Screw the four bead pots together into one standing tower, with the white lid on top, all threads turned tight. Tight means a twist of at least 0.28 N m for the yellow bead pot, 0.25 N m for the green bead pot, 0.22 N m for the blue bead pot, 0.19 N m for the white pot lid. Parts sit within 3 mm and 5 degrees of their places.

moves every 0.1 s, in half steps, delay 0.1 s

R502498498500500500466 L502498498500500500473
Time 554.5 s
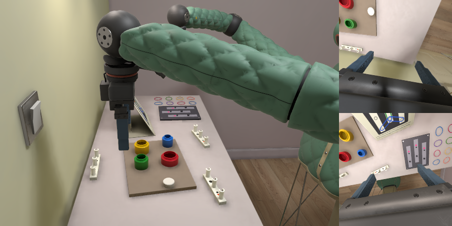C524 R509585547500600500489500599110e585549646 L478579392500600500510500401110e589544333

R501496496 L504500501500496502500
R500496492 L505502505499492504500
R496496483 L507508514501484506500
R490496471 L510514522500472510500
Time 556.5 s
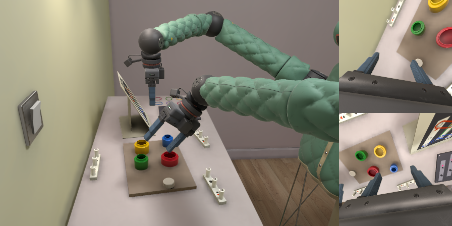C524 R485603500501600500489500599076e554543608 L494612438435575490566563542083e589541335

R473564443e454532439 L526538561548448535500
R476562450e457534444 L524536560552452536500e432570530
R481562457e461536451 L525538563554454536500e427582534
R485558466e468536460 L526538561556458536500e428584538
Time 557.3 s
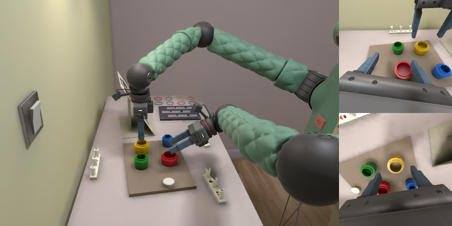C524 R477628484500600500489500599076e541553592 L504628463412546487495519598083e565566349

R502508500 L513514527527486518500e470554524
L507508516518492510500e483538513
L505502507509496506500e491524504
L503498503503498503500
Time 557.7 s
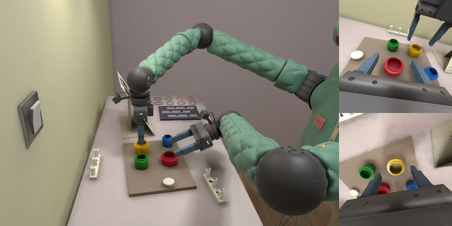C524 R477630484500600500489500599076e541554592 L506631467409538486485501599083e558576354

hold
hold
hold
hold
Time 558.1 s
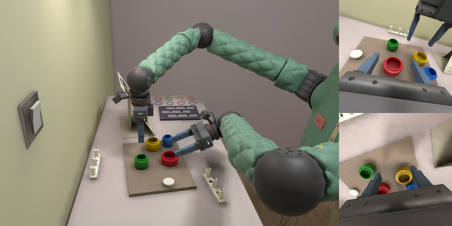C524 R477631484500600500489500599076e541554592 L506631468408538486485500599083e558577355

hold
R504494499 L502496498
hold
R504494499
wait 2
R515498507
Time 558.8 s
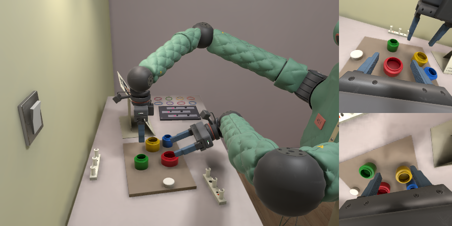C524 R477630484500600500489500599076e541554592 L506631468408538486485500599083e558577355

R529498516
R544496526 L504496501
R549496529
R536498522
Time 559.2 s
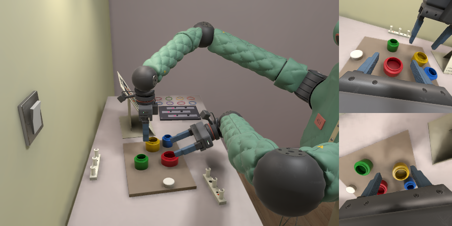C524 R482630487500600500489500599076e543554597 L506631468408538486485500599083e558577355

R518500510
R506500501500500500500
hold
hold
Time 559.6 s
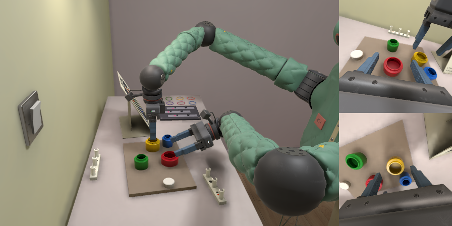C524 R487631490500600500489500599076e545554601 L506631468408538486485500599083e558577355

hold
R504512501 L490516498
R502528500e490518490 L480536498e493526503
R502542498e486522487 L478550497e493534505
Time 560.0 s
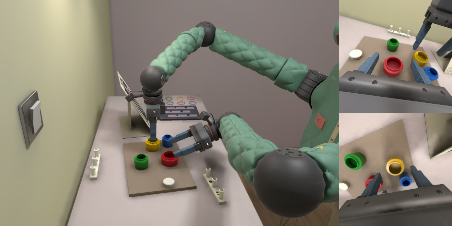C524 R487633491500600500489500599076e545554601 L504634468409538486485500599083e558578355

R502540498 L486548499e491534502
R502532498 L495538497e494532501
R502518500 L500522498e496522501
R502508498 Le498514500
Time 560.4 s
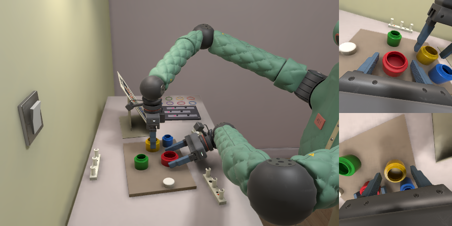C524 R487641490500600500489500599076e543557601 L501643467409538486485500599083e556583356

L502500500
hold
R502496500500500500476 L502498500500500500473
hold
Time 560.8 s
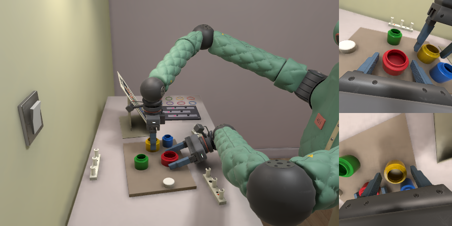C524 R487641490500600500489500599076e543557600 L501644467408538486485500599083e556585356

hold
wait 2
R502498498500500500496
L502498498502500500493
L502498498502500500504
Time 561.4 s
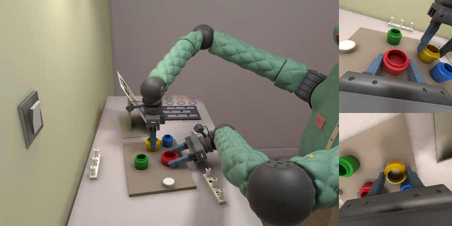C524 R487641490500600500489500599055e543557601 L501644467408538486485500599061e556585356

hold
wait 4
R502480500500488500500
R502460498500476500500 L500500498500500500500
R506438493500462502500
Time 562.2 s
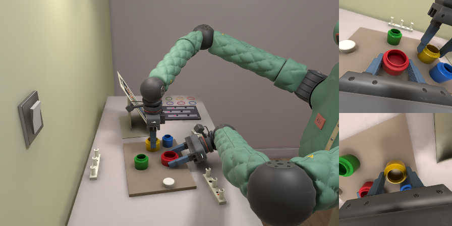C524 R487640490500600500486500599055e543557601 L501644467408538486485500599061e556585356

R514430483500450500500
R532450458502444500500e490494469
R550476431502444500500e481498453
R564492413500444500500e474504441
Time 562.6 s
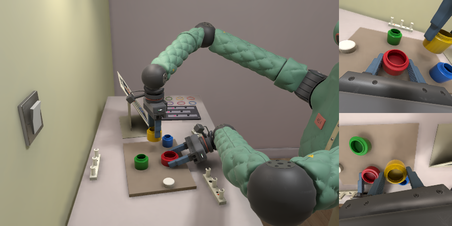C524 R490628486500600500454500589055e544554600 L501644467408538486485500599061e556585356

R564494411500444500500e472508439
R551506433500442500500e474516449
R534512458500444500500e478526467
R516516481498454500500e483530484
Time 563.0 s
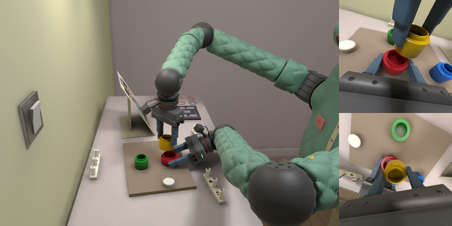C524 R502628470499600500423499563055e540554589 L501644467408538486485500599061e556585356

R508516493498468500500e488528491
R502508500500484500500
hold
hold
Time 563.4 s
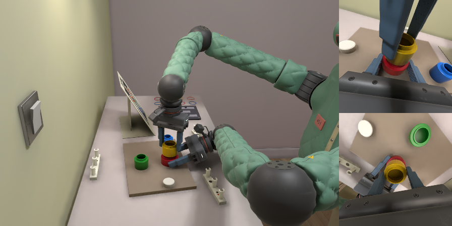C524 R504632468500600500409500542055e538557588 L501644467408538486485500599061e556585356

R502500500500500500500
R502506500
R502508500
R502506500500508500500
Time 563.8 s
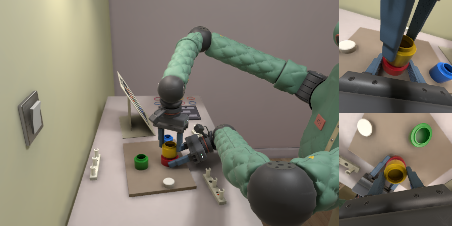C524 R504633468500600500409500542055e538558588 L501644467408538486485500599061e556585356

R502502500500546500500
R502500500500588500500e501484488
R502500500500610500500
R502500500502616500500e504474482
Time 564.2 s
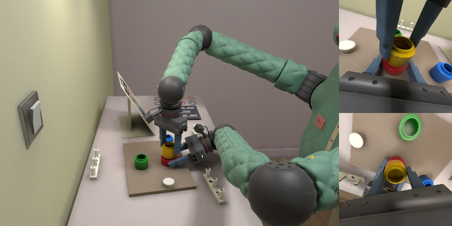C524 R504634468500600499434501575055e538556587 L501644467408538486485500599061e556585356

R502500500502614500500
R502500500502616500500e505472478
R502500500502614500500
R502500500502616498500e505468475
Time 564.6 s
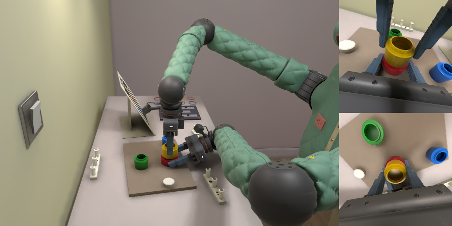C524 R504634468500600499512501599055e540549585 L501644467409538486485500599061e556585355

R502500500500614498500
R502500500502616498500e508468473
R502500500502618498500
R502500500502614498500e509464467
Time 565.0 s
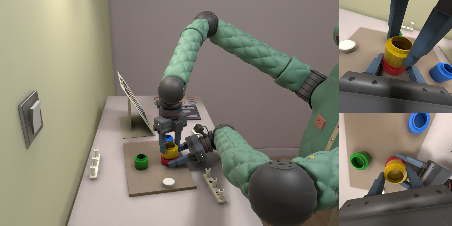C524 R503634468499600499582501558055e543541582 L501644467409538486485500599061e556585355

R502500500502612498500
R502500500500616498500e512462464
R502500500500614498500
R502500500500616498500e513462458
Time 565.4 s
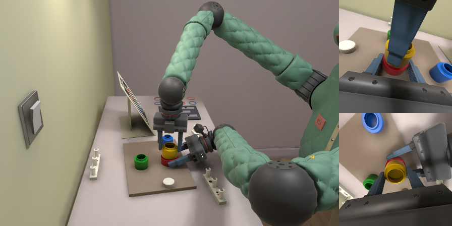C524 R503634468499600500598501479055e547531577 L501644467409538486485500599061e556585356

R502500500500614498500
R502500498500616498500e516462454
R502500500498618498500
R502500500498616498500e521460447
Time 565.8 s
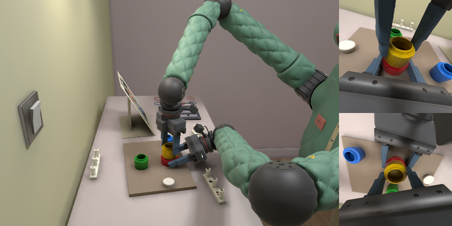C524 R503634468500600501551501414055e552520569 L501644467409538486485500599061e556585356

R502500500498616500500
R502500498500614500500
R502498500500612500500
R502498500500614500500
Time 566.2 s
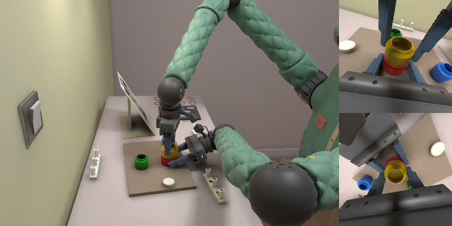C524 R503634468501600500469500405055e559509558 L501644467409538486485500599061e556585356

R502498500500616500500
R502498500502614500500e519480441
R502498500502616500500e503496468
R502498500500608500500e490508488 L502500500
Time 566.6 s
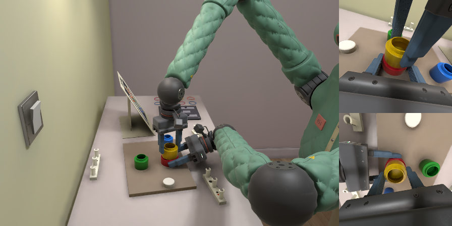C524 R503634467500600500409500458055e567501546 L501644467408538486485499599061e556585356

R502500502500570500500e486512497
hold
hold
hold
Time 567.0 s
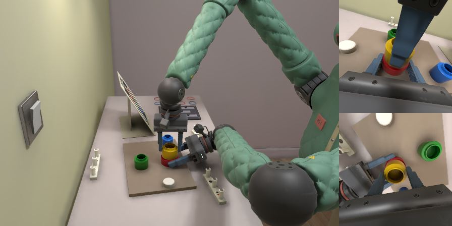C524 R503634467500600500400500499055e568500545 L501644467408538486485500599061e556585356

R502498500500500500510
hold
hold
hold
R502498502500474500500
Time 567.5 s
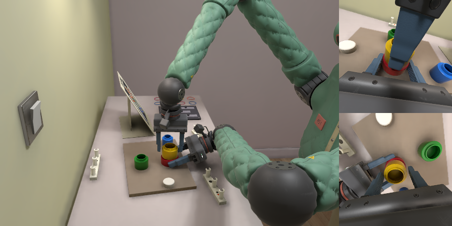C524 R503634467500600500400500499065e568500545 L501644467408538486485500599061e556585356

R502498502500430500500
R502498502500398500500
R502496502500386500500
R504498501500386500500e433588586
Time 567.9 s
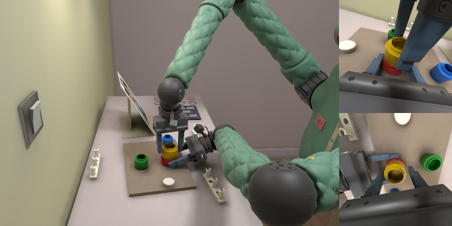C524 R503634467500600500410500457065e563505553 L501644467408538486485500599061e556585356

R502498500500386500500
R499498504498386500500
R502496500498384500500
R504498501500384502500
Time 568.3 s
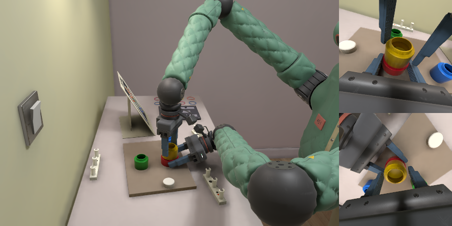C524 R503634467501600500471500404065e553520568 L501644467409538486485500599061e556585356

R502498500500386502500e467562528
R502498500500384500500
R502498500500388500500e471558520
R502498500500388500500
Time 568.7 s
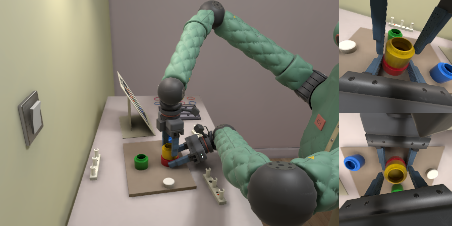C524 R503634468500600500552500415065e547531577 L501644467408538486485500599061e556585356

R502496500500384500500e474556517
R502498500500384500500
R502498500500384500500e477552511
R502498500500386500500
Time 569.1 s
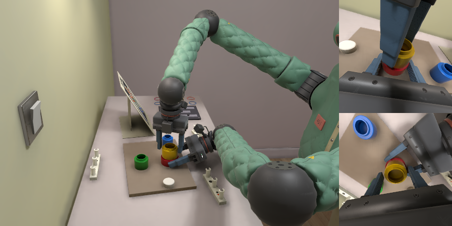C524 R503634467500600500598500480065e543541582 L501644467408538486485500599061e556585356

R502496498500384500500e480548508
R502498498500384500500
R502498500500386500500e483544504
R502498502500386500500
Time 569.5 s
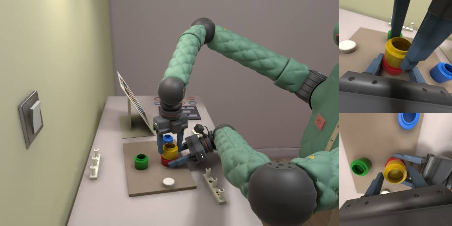C524 R503634467499600500581500559065e540549585 L501644467408538486485500599061e556585356

R502496500500386500500e485542503
R502498500500382500500
R502498498500384500500e486538499
R502498500500408500500
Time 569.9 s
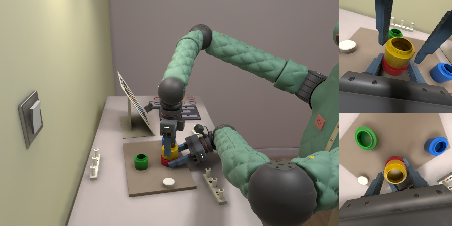C524 R503634467499600500511500599065e538556587 L501644467408538486485500599061e556585356

R502496500500454500500
hold
hold
R502498500500502500487
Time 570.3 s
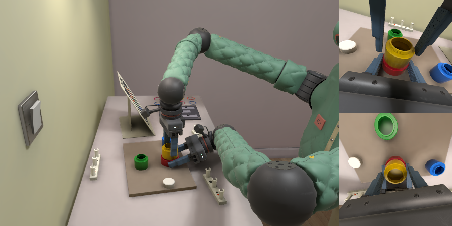C524 R504634467500600500469500595065e537559588 L501644467408538486485500599061e556585356

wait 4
R502498500500500500496
hold
hold
R502498500500546500500
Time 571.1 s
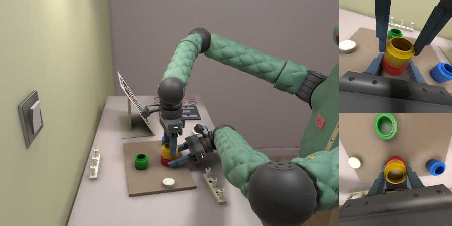C524 R504634467500600500470500595055e537559588 L501644467408538486485500599061e556585356

R502498500500592500500e501484486
R502498500500612500500
R502498500502612500500e504476482
R502498500500612500500
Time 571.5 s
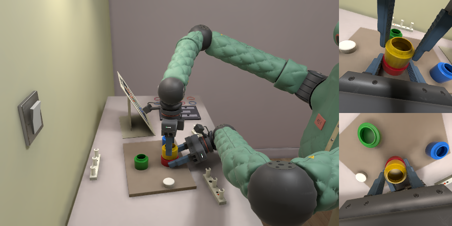C524 R504634467500600500522500598055e538555587 L501644467408538486485500599061e556585355

R502498500500616500500e504472480
R502500500500616500500
R502500500500614500500e505470477
R502500500500612498500
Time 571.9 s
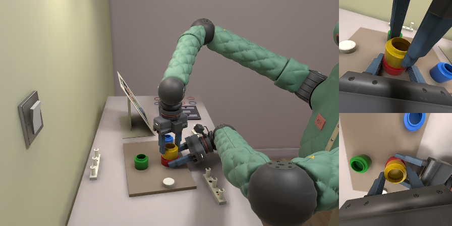C524 R504634467500600500586500550055e540548585 L501644467408538486485500599061e556585356

R502500500500612498500e505472475
R502500500500614500500
R502500500500614498500
R502500500500616498500e509468469
